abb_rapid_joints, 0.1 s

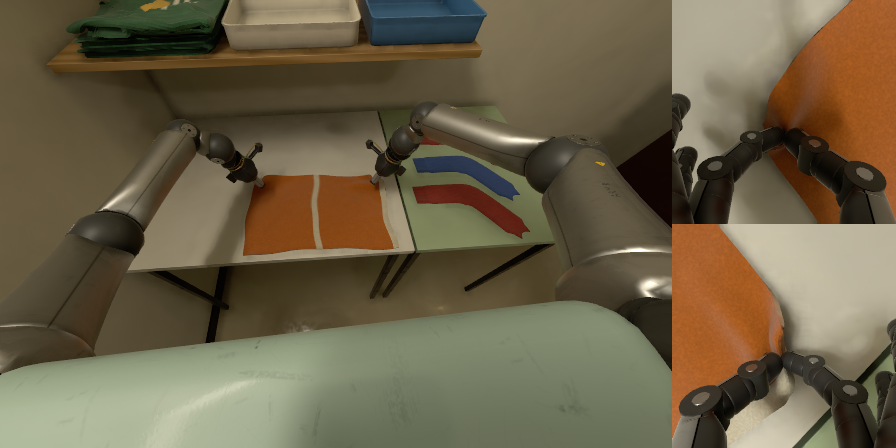R joints 73 36 -88 72 -58 -14 163, 686 -220 794, 31 12 -94, 71 -68 15, 0, tips 0 -10 143, 23 83 143, 0 4 147, -23 82 144. L joints 55 26 -46 59 -69 -35 136, 712 208 793, 32 -16 -93, -74 -66 -14, 0, tips 0 9 144, 23 -78 145, 0 -7 148, -23 -79 145. Torso joints 722. Base. Head -6 59. Camera 123 -7 1433, 51 -6 -86, -11 -99 0
T_ROB_R: MoveAbsJ [73.0,36.0,-87.9,71.9,-58.1,-14.4,162.7], vmax, fine, tool0;
T_ROB_R: g_MoveTo 0.0;
T_ROB_R: Set_thumb [0.0,-9.8,143.4];
T_ROB_R: Set_index [23.0,83.3,142.8];
T_ROB_R: Set_middle [0.0,4.5,147.0];
T_ROB_R: Set_ring [-23.0,81.9,143.6];
T_ROB_L: MoveAbsJ [55.0,26.2,-46.2,58.8,-68.7,-35.2,136.5], vmax, fine, tool0;
T_ROB_L: g_MoveTo 0.0;
T_ROB_L: Set_thumb [0.0,9.1,144.1];
T_ROB_L: Set_index [23.0,-77.6,144.8];
T_ROB_L: Set_middle [0.0,-7.1,147.8];
T_ROB_L: Set_ring [-23.0,-78.7,144.6];
Set_torso [721.9];
Set_base [0.0,0.0,0.0];
Set_head [-6.3,58.8];

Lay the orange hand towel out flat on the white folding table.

T_ROB_R: MoveAbsJ [73.1,36.2,-87.7,72.3,-58.2,-14.3,162.9], vmax, fine, tool0;
T_ROB_R: Set_thumb [0.0,20.4,123.9];
T_ROB_R: Set_index [23.0,79.3,144.8];
T_ROB_R: Set_middle [0.0,-40.4,108.2];
T_ROB_R: Set_ring [-23.0,79.9,144.6];
T_ROB_L: MoveAbsJ [55.1,26.3,-46.0,59.1,-69.2,-35.3,136.9], vmax, fine, tool0;
T_ROB_L: Set_thumb [0.0,-22.0,123.8];
T_ROB_L: Set_index [23.0,-77.7,144.7];
T_ROB_L: Set_middle [0.0,40.2,107.2];
T_ROB_L: Set_ring [-23.0,-77.7,145.3];
Set_base [0.1,-0.1,0.0];
